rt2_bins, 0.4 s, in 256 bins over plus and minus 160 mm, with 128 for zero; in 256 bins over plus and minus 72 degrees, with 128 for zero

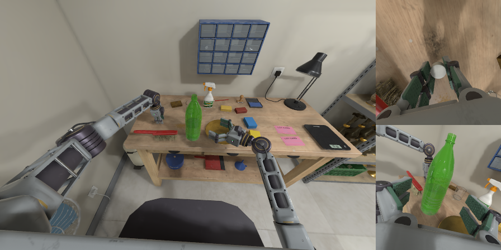R 588 -121 180, 59 80 -11, 80 -60 0, 112. L 780 240 47, 22 -1 -97, 97 -2 23, 30. Camera 109 4 669, 71 3 -71, 5 -100 0

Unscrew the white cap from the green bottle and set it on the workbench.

0 119 116 136 128 127 128 0 128 128 111 128 128 128 255
